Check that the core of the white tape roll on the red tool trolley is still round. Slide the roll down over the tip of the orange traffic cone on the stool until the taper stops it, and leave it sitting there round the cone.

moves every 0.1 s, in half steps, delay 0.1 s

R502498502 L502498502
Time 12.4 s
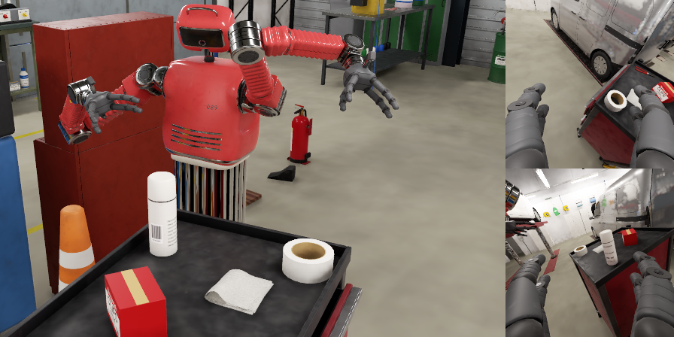C523 R400643682566510425426528439126t518426647i518574647m482574647r482426647e335690784 L584620645516550415406481471126t518574647i518426647m482426647r482574647e497583671

Lt500502499i500498499m500498499r500502499
Lt500510495i500490495m500490495r500510495
Lt500519488i500480489m500480489r500520489
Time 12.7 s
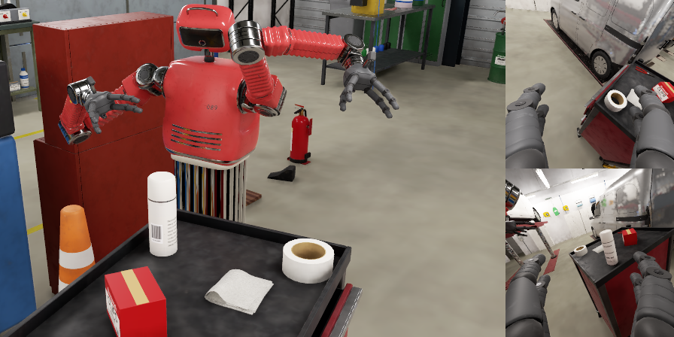C523 R400643682565510425426528439126t518426647i518574647m482574647r482426647e335690784 L584620645516550415406481471126t518577645i518423645m482423645r482577645e498583671

Lt500522483i500476484m500476484r500524484
L500498500t500517485i500481486m500481486r500519486
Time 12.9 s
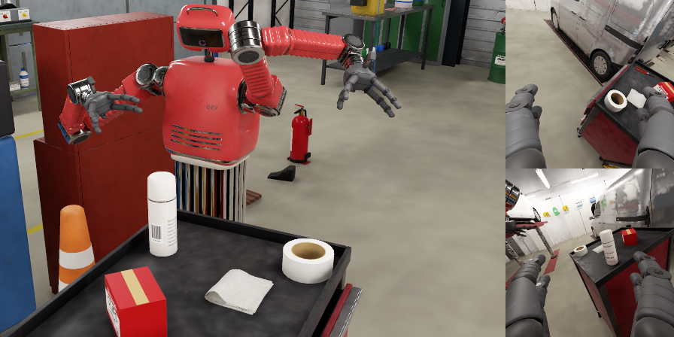C523 R400643682565510425426528439126t518426647i518574647m482574647r482426647e335690784 L584620645516550415406481471126t518592635i518408637m482408637r482592637e498583671

hold
Lt500503497
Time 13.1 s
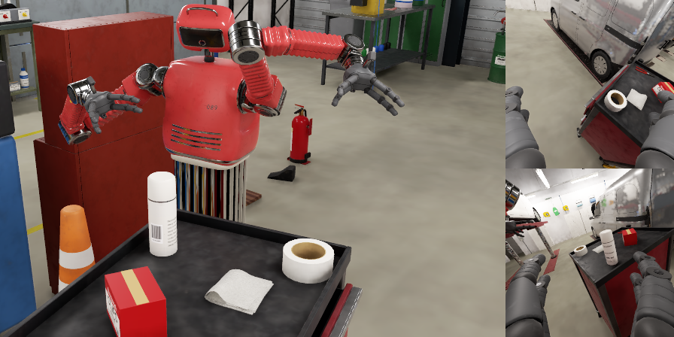C523 R400643682565510425426528439126t518426647i518574647m482574647r482426647e335690784 L584620645516550415406481471126t518600628i518399630m482399630r482601630e497583671

hold
hold
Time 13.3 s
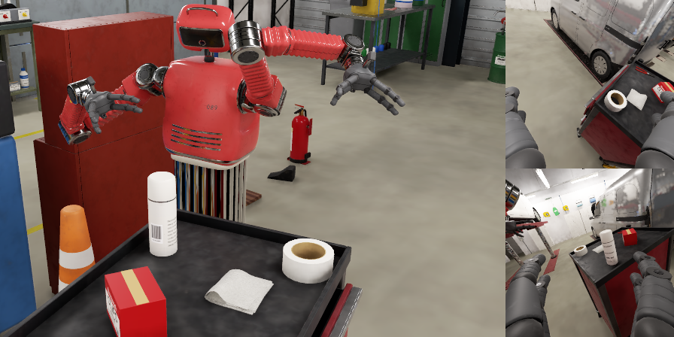C523 R400643682565510425426528439126t518426647i518574647m482574647r482426647e335690784 L584620645516550415406481471126t518600627i518399630m482399630r482601630e497583671

hold
L503496503500498500500
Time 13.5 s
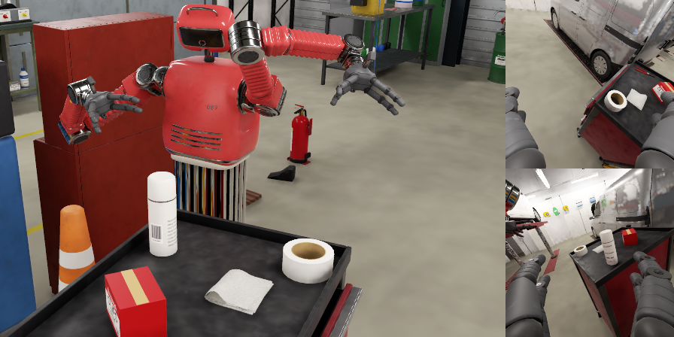C523 R400643682565510425426528439126t518426647i518574647m482574647r482426647e335690784 L584620645516550415406481471126t518600627i518399630m482399630r482601630e497583671

L508496502500496500500
L512496501498494500500e505514487
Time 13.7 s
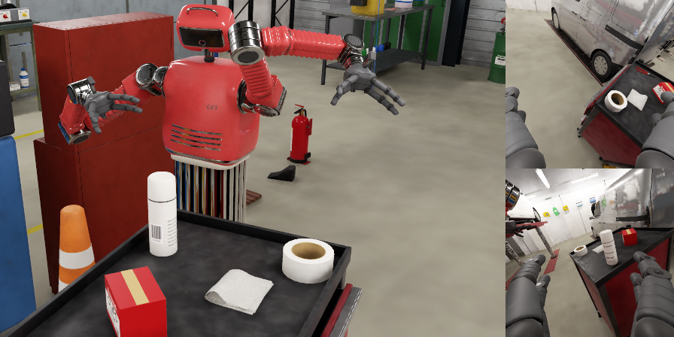C523 R400643682565510425426528439126t518426647i518574647m482574647r482426647e335690784 L585620645517550415407481470126t518600627i518399630m482399630r482601630e497583671

L516494502498492500500e506520481
L522494503498488500500e507524479
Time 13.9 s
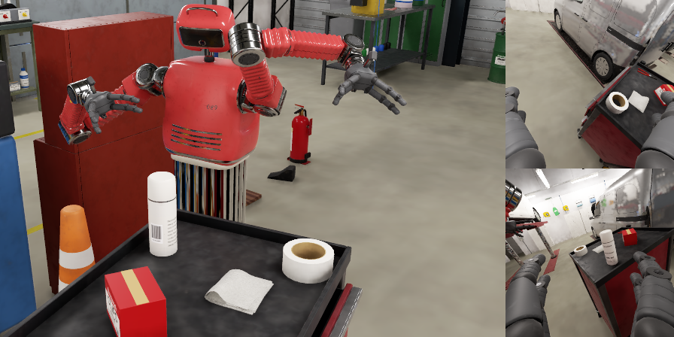C523 R400643682565510425426528439126t518426647i518574647m482574647r482426647e335690784 L587619645519549415407480468126t518600627i518399630m482399630r482601630e498585669

L526490502496486499500e508528475
L528488502496486499500e511534470
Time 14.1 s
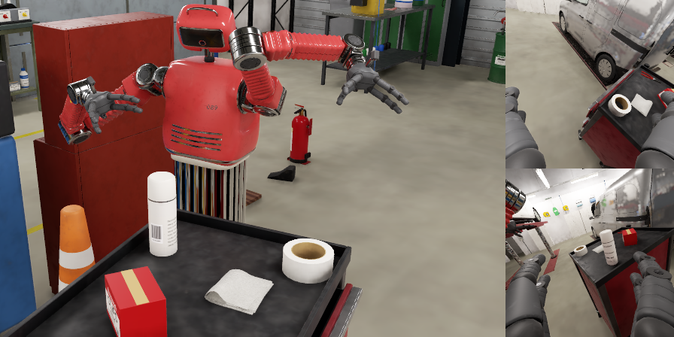C523 R400643682565510425426528439126t518426647i518574647m482574647r482426647e335690784 L589619645524548416409480463126t518600627i518399630m482399630r482601630e499588666

L530486503497484497500e511538470
L532482503495482497500e512544468
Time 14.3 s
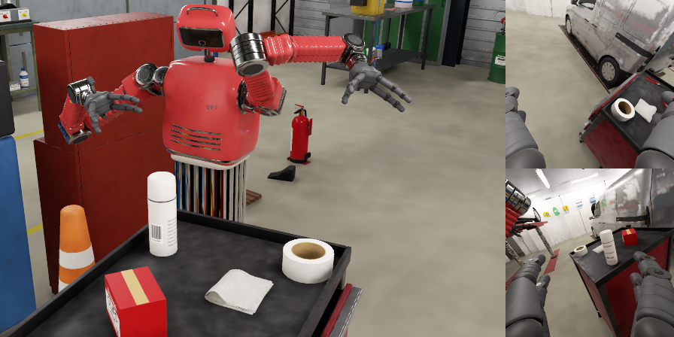C523 R400643682565510425426528439126t518426647i518574647m482574647r482426647e335690784 L593617645529547417411480458126t518600627i518399630m482399630r482601630e500592663

R500498500 L532478503493480494500e516550467
L532474503493480494500e518554465
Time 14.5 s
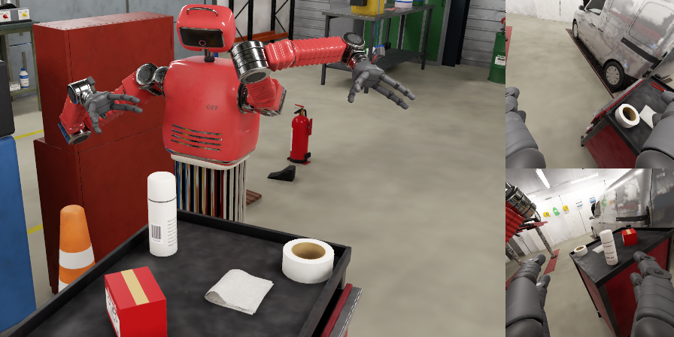C523 R400643682565510425426528439126t518426647i518574647m482574647r482426647e335690784 L596615646536545418414481452126t518600627i518399630m482399630r482601630e502597660

L532470503492482492500e522558466
L530466503492482490500e524566467
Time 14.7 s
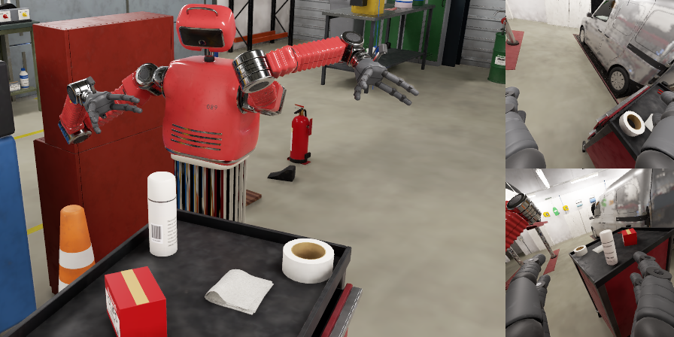C523 R399644682565510425426528439126t518426647i518574647m482574647r482426647e335690784 L600612646543541420417482447126t518600627i518399630m482399630r482601630e504604656

L527462500491482488500e526570469
L522458495489484485500e528576469
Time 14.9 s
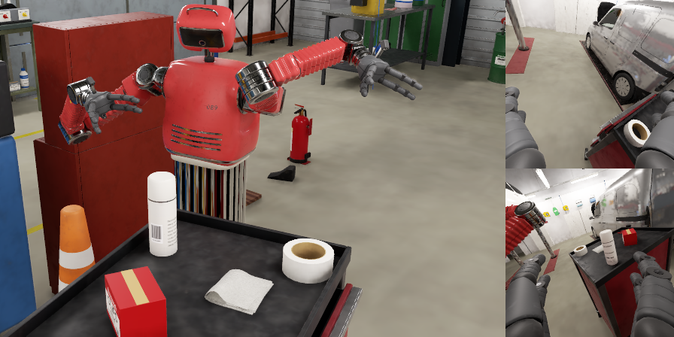C523 R400644682565510425426528439126t518426647i518574647m482574647r482426647e335690784 L603608646550537422420484442126t518600627i518399630m482399630r482601630e507611652

L514454491489486483500e533576475
L507450487489490483500e536578477
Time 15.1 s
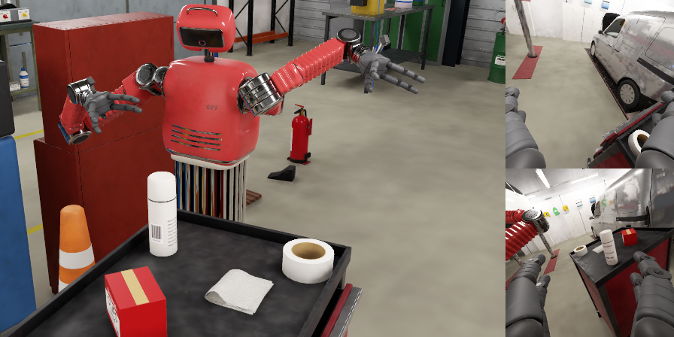C523 R399644682565510425426528439126t518426647i518574647m482574647r482426647e335690784 L605603645556531423423486438126t518600627i518399630m482399630r482601630e510619649

L498448483490492481500e539582482
L489450477492496480500e542582487
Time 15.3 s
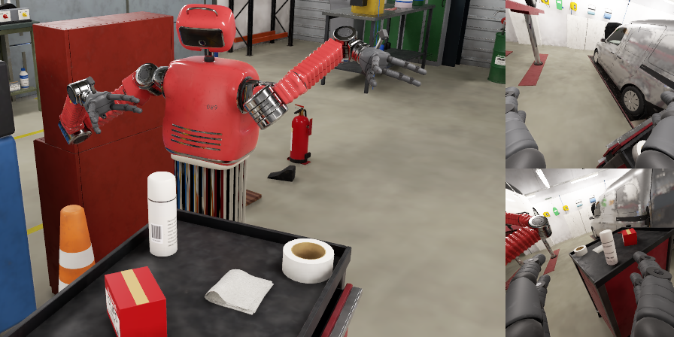C523 R400644682565510425426528439126t518426647i518574647m482574647r482426647e335690784 L605597643560525424424489436126t518600627i518399630m482399630r482601630e515628647

L479454468492500480500e546580494
L470456460492502480500e548584499
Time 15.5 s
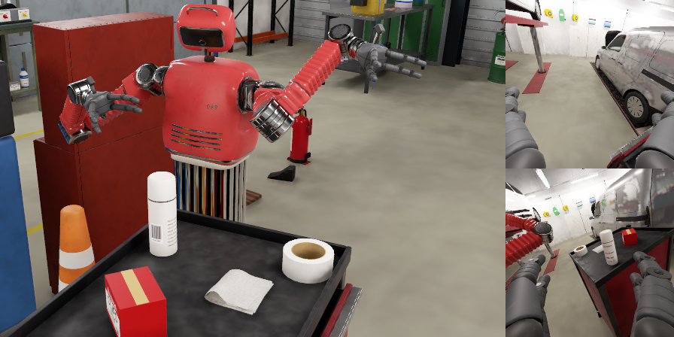C523 R400643682565510425426528439126t518426647i518574647m482574647r482426647e335690784 L603592640562518424424493436126t518600627i518399630m482399630r482601630e519637647

L460462452495506478500e551584503
L449468445499510479500e554580508
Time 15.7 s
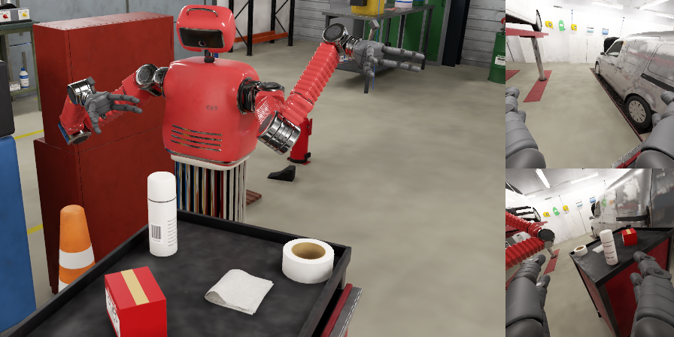C523 R400643682565510425426528439126t518426647i518574647m482574647r482426647e335690783 L598588634562512423422498437126t518600627i518399630m482399630r482601630e525646647

L440478439500512482500e556574515
L431486433500514484500e559568522
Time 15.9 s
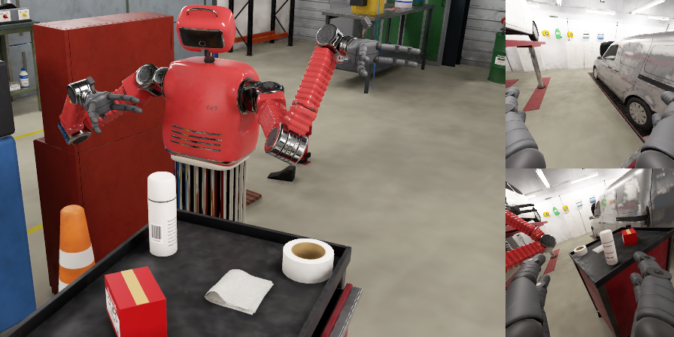C523 R400643682565510425426528439126t518426647i518574647m482574647r482426647e335690784 L592585627560508420420504440126t518600627i518399630m482399630r482601630e531654648

L422500429501518488500e560566524
L417514425502520492500e561558528
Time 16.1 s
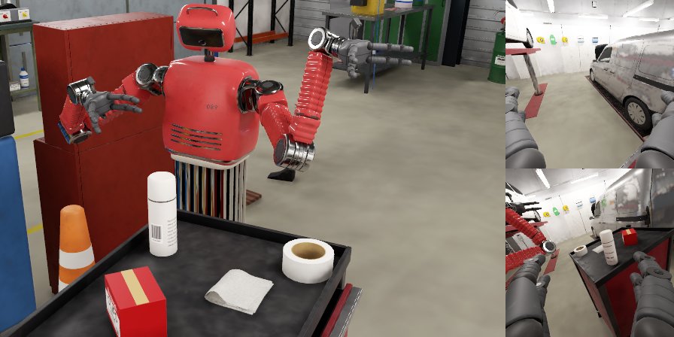C523 R400643682565510425426528439126t518426647i518574647m482574647r482426647e336690784 L583585619555506417417508445126t518600627i518399630m482399630r482601630e538661651

L411530424505520495500e564552533
L407546423506522499500e562544535
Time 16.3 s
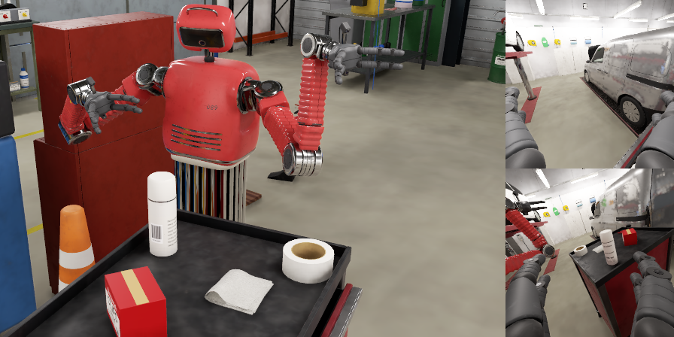C523 R400643682566510425426528439126t518426647i518574647m482574647r482426647e336689784 L573589610550506413413511451126t518600627i518399630m482399630r482601630e544666654

L408562428509522504500e561538537
L416572436513518507500e559530536
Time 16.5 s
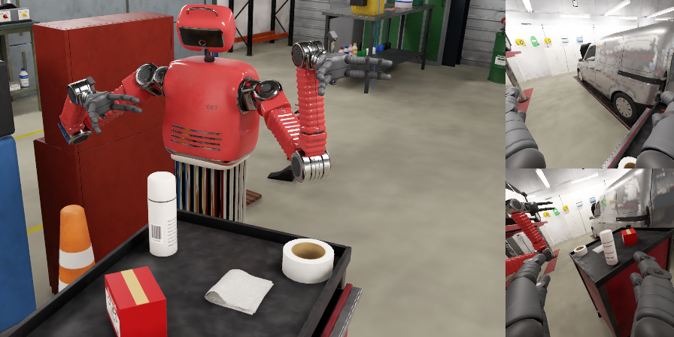C523 R400644682566510425426528439126t518426647i518574647m482574647r482426647e335690784 L563596602543510410410511458126t518600627i518399630m482399630r482601630e551670658

L421584443514516509500e554522535
L431594453516516512500e548518534
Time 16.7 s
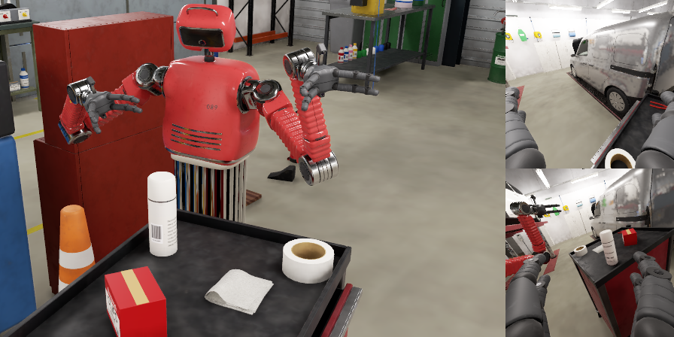C523 R400644682566510425426528439126t518426647i518574647m482574647r482426647e336690784 L554606595537516409407511464126t518600627i518399630m482399630r482601630e557673662

L440600459520512513500e544512531
L446608467522508513500e544506531
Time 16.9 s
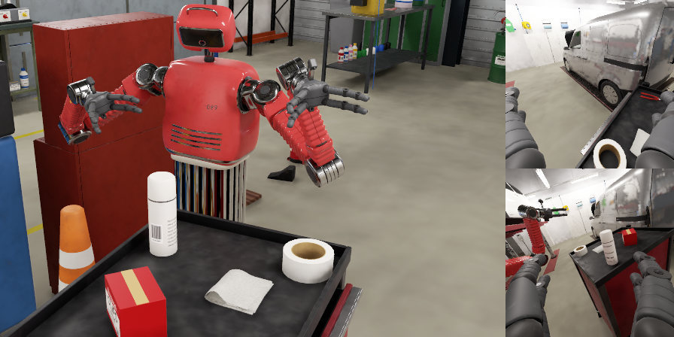C523 R400644682566510425426528439126t518426647i518574647m482574647r482426647e335690784 L547617591532524409405509469126t518600627i518399630m482399630r482601630e562674666

L456608478521506515500e542504530
L464608486521504515500e538502529
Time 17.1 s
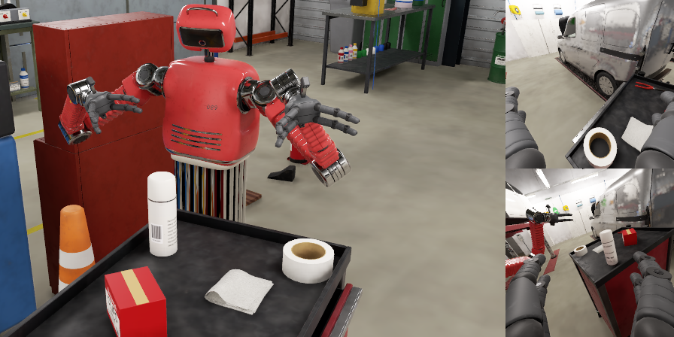C523 R400644682566510425426528439126t518426647i518574647m482574647r482426647e335690784 L542630588529533410404506471126t518600627i518399630m482399630r482601630e566674669

L471608493522500513500e535498526
L478602499522498511500e530496523
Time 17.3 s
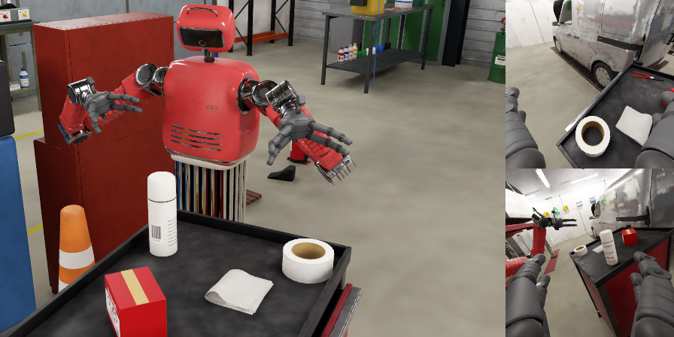C523 R400643682566510425426528439126t518426647i518574647m482574647r482426647e335690784 L538642587527542413404504471126t518600627i518399630m482399630r482601630e570674672

L485594505522498511500e526494520
L490588508520496511500e524494520
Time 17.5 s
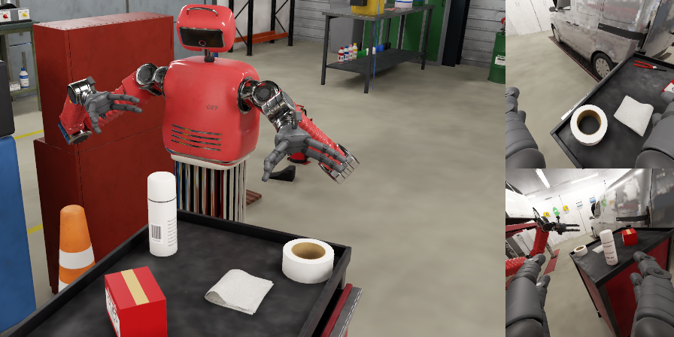C523 R400643682566510425426528439126t518426647i518574647m482574647r482426647e335690784 L536653587526550417404502471126t518600627i518399630m482399630r482601630e573674674

L495580511518494510500e521494517
L499572514517494508500e517494514
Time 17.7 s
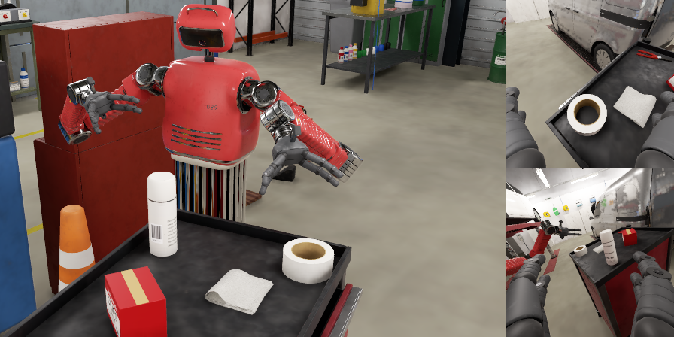C523 R400643682566510425426528439126t518426647i518574647m482574647r482426647e336689784 L535663588526556421405500468126t518600627i518399630m482399630r482601630e576673676

L501558513513494505500e516494512
L501548513511494505500e512494509
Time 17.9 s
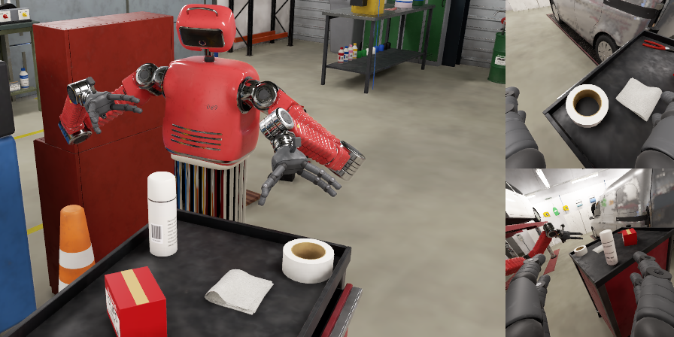C523 R400644682566510425426528439126t518426647i518574647m482574647r482426647e335690784 L536670590527560425406500466126t518600627i518399630m482399630r482601630e577673678

L502536511509496504500e509494506
L500524508507496504500e505496503
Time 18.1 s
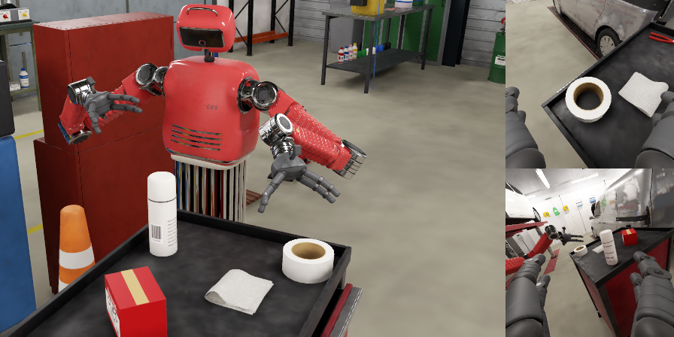C523 R400644682565510425426528439126t518426647i518574647m482574647r482426647e335690784 L536674591527563428406500465126t518600627i518399630m482399630r482601630e578672678

L501512506
hold
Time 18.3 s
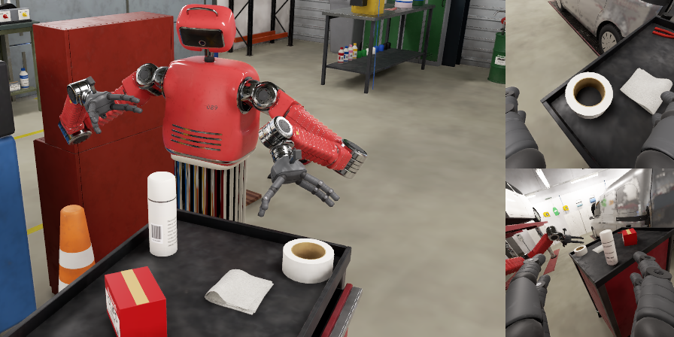C523 R400643682565510425426528439126t518426647i518574647m482574647r482426647e335690784 L536676591528565429407500463126t518600627i518399630m482399630r482601630e579672679

hold
hold
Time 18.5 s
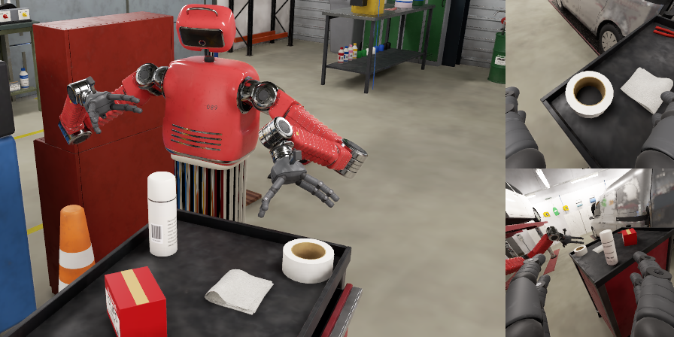C523 R400644682565510425426528439126t518426647i518574647m482574647r482426647e335690784 L536676592528565429407500464126t518600627i518399630m482399630r482601630e579672679

hold
hold
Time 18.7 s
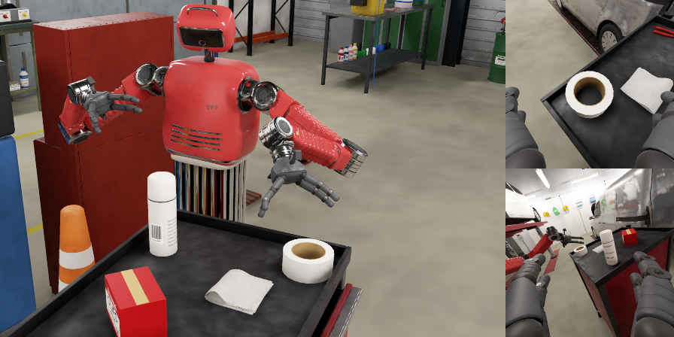C523 R400644682565510425426528439126t518426647i518574647m482574647r482426647e335690784 L536676592528565429407500464126t518600627i518399630m482399630r482601630e579672679

hold
L502496502
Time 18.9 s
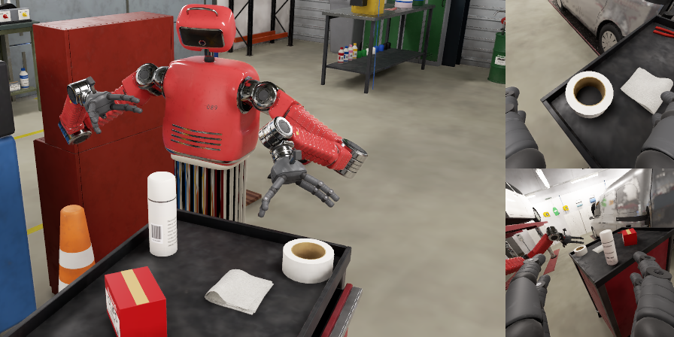C523 R400644682565510425426528439126t518426647i518574647m482574647r482426647e335690784 L536676592528565429407500464126t518600627i518399630m482399630r482601630e579672679

hold
hold
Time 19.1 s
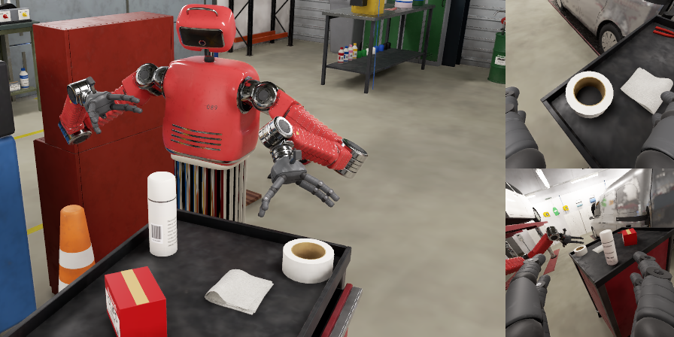C523 R400644682565510425426528439126t518426647i518574647m482574647r482426647e335690784 L536676592528565429407500464126t518600627i518399630m482399630r482601630e579672679

hold
L504516493502500500500t500496503i500504502m500504502r500496502
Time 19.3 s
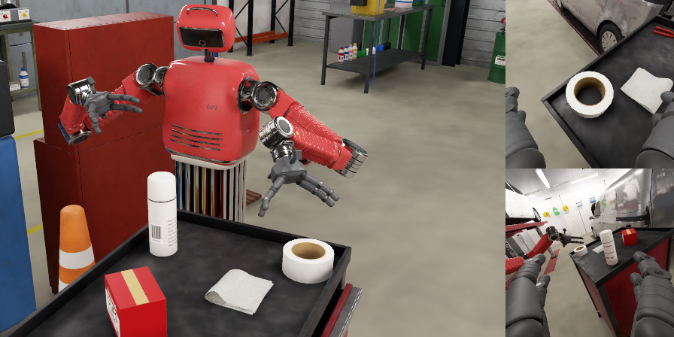C523 R400644682565510425426528439126t518426647i518574647m482574647r482426647e335690784 L536676592528565429407500464126t518600627i518399630m482399630r482601630e579672679

L508538481t500493507i500508505m500508505r500492505
L510556474502500500500t500490509i500510506m500510506r500490506
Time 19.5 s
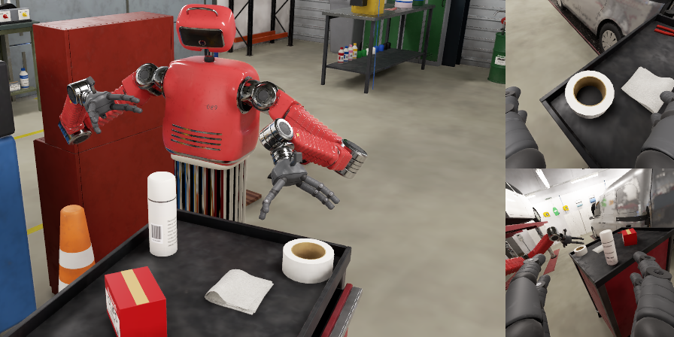C523 R399643682565510425426528439126t518426647i518574647m482574647r482426647e335690784 L537680590528566430407500463126t518597630i518404632m482404632r482596632e579673679

L513564470t500489509i500510507m500510507r500490507
L513566468502502500500t500489508i500511508m500511508r500489508e496518507
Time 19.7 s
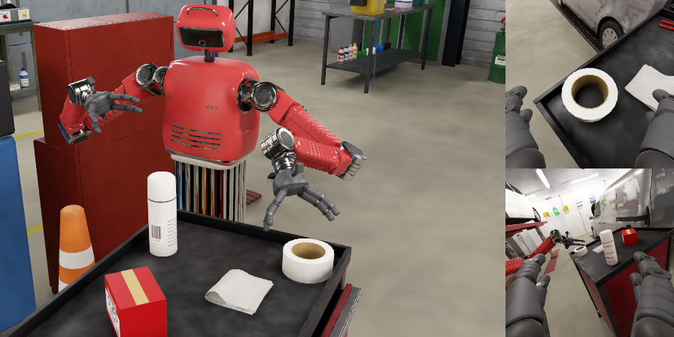C523 R400644682565510425426528439126t518426647i518574647m482574647r482426647e335690784 L538687586527566430407500463126t518590636i518409636m482409636r482591636e578676680

L513562472t500495502i500504502m500504502r500496502e496516507
L510552476502500500500t500485506i500520508m500520508r500480508e495516505
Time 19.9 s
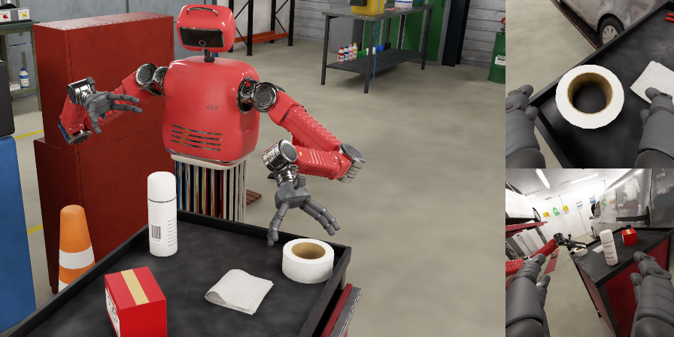C523 R400643682565510425426528439126t518426647i518574647m482574647r482426647e335690784 L539695583527567431407500464126t518584640i518415640m482415640r482585640e578678681

L508542481t500499501i500503502m500503502r500497502
L505528487i500501501m500501501r500499501
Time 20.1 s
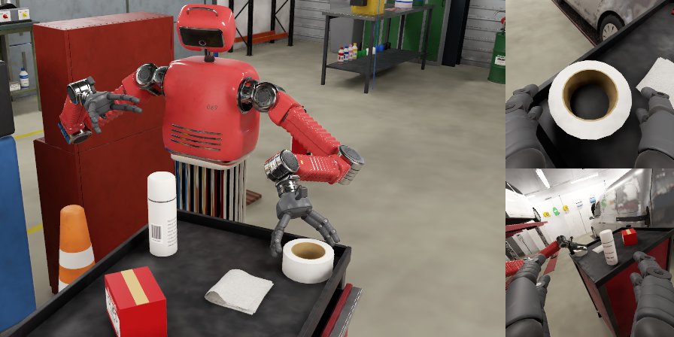C523 R400644682565510425426528439126t518426647i518574647m482574647r482426647e335690784 L540700580527567431407500464126t518578643i518424644m482424644r482576644e577679681

L504518493t500505498i500501501m500501501r500499501
L503508497t500499501i500499500m500499500r500501500
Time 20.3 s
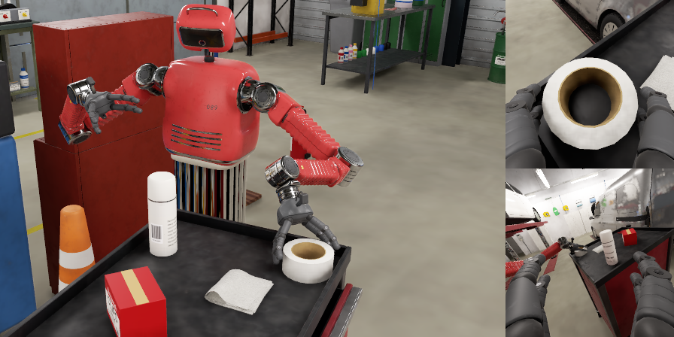C523 R400644682565510425426528439126t518426647i518574647m482574647r482426647e335690784 L540702579527567431407501464126t518583641i518421643m482421643r482579643e576680681

Lt500499501i500498500m500498500r500502500
Lt500499501i500497499m500497499r500503499
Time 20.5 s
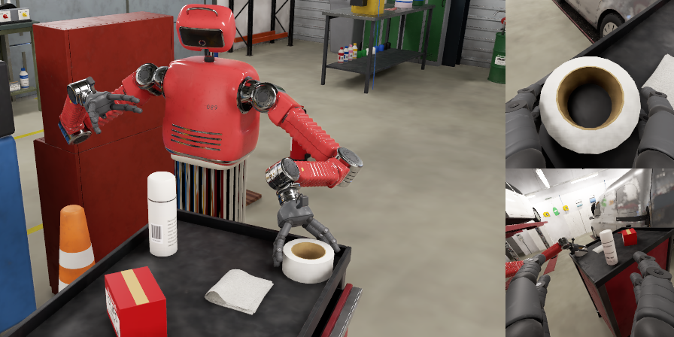C523 R400644682565510425426528439126t518426647i518574647m482574647r482426647e335690784 L541703579527567431407501464126t518581642i518420643m482420643r482580643e576680681

L500496502
Lt500497501i500503501m500503501r500497501
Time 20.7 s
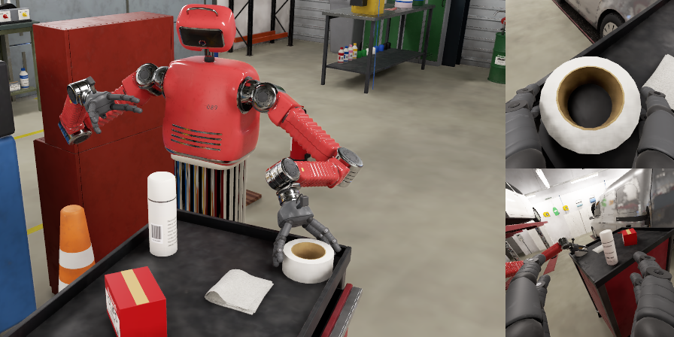C523 R400644682565510425426528439126t518426647i518574647m482574647r482426647e335690784 L541703579527567431407500464126t518581642i518419643m482419643r482581643e576680681

Lt500494504i500506503m500506503r500494503
Lt500495503i500505503m500505503r500495503
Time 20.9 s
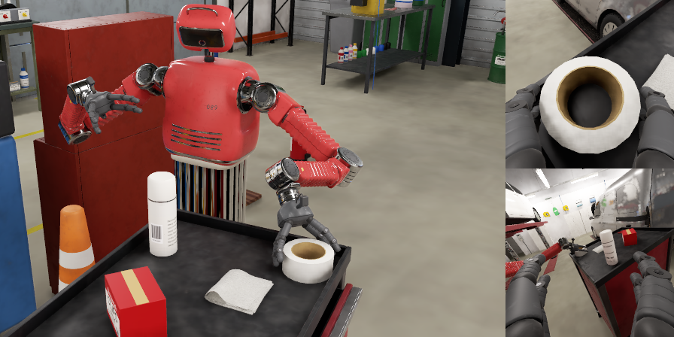C523 R400644682565510425426528439126t518426647i518574647m482574647r482426647e335690784 L541703579527567431407500464126t518579644i518421644m482421644r482579644e576680681

hold
Lt500497501i500504502m500504502r500496502
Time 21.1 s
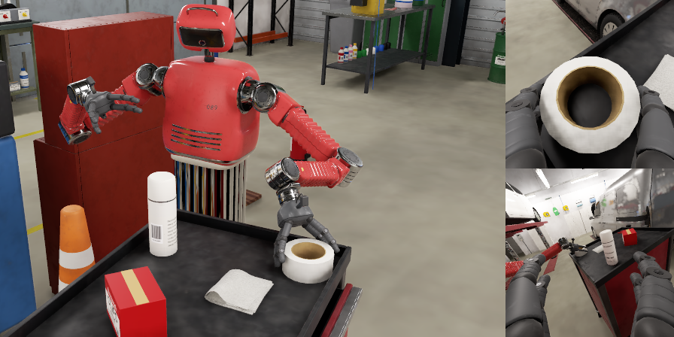C523 R400644682565510425426528439126t518426647i518574647m482574647r482426647e335690784 L541703579527567431407500464126t518576646i518424645m482424645r482576645e576680681

Li500505501m500505501r500495501
Lt500497501
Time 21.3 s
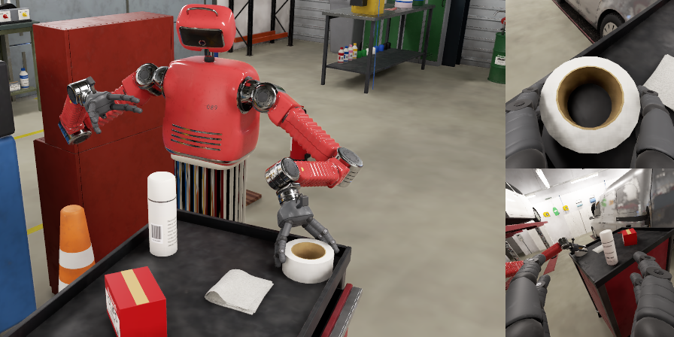C523 R400644682565510425426528439126t518426647i518574647m482574647r482426647e335690784 L541703579527567431407500464126t518574646i518427646m482427646r482573646e576680681

Lt500497500i500505500m500505500r500495500
Lt500497500i500505500m500505500r500495500
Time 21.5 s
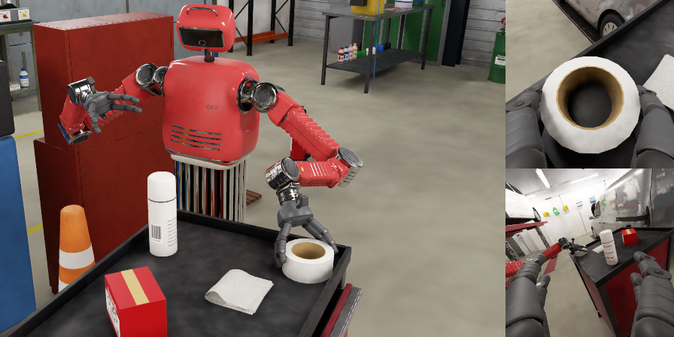C523 R400644682565510425426528439126t518426647i518574647m482574647r482426647e335690784 L541703579527567431407500464126t518572647i518429646m482430647r482571646e576680681

Lt500496500i500501500m500505500r500499500
Lt500498501i500505502m500504502r500495502
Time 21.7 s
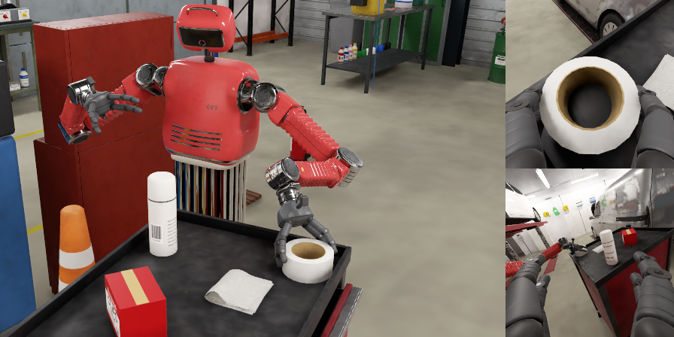C523 R400644682565510425426528439126t518426647i518574647m482574647r482426647e335690784 L541703579527567431407500464125t518571646i518430646m482431646r482570646e576680681

Lt500494502i500511503m500510503r500488503
Lt500491503i500517504m500516504r500482504
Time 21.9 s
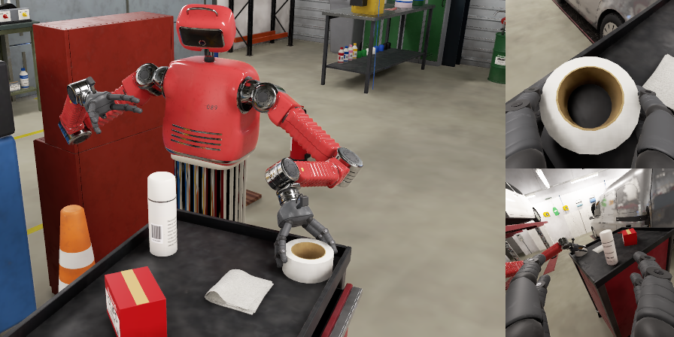C523 R400644682565510425426528439126t518426647i518574647m482574647r482426647e335690784 L541703579527567431407500464123t518570647i518431647m482432647r482569646e576680681

hold
L502494502
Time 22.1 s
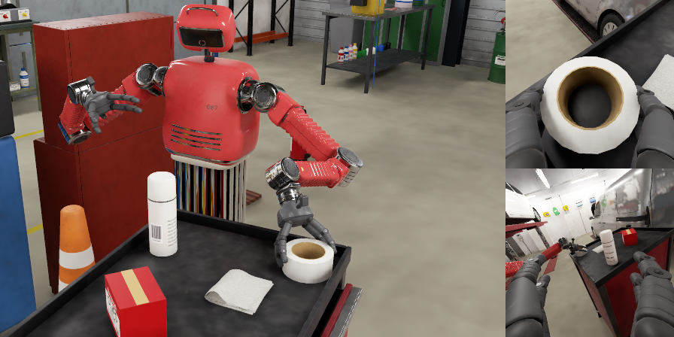C523 R400643682565510425426528439126t518426647i518574647m482574647r482426647e335690784 L541703579527567431407500464121t518569647i518432647m482433647r482568647e576680681

L502478502
L500456502t500492502
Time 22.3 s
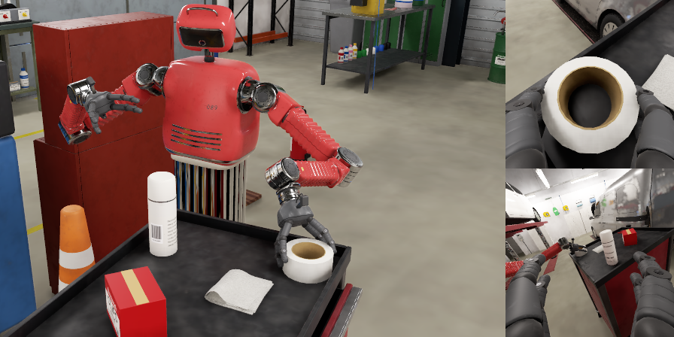C523 R400644682565510425426528439126t518426647i518574647m482574647r482426647e335690784 L541701579527567431407501464120t518569647i518433647m482434647r482568647e576680681

L497432503m500513503
L490416510e500474482
